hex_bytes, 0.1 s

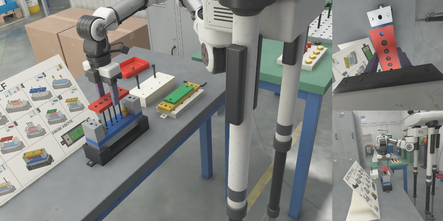R -229 522 867, 0 100 0, 79 0 -61, 50. Base. Camera 698, -6 56 83, 99 10 0

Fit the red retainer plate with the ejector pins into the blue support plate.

800800800800800800A37800800800
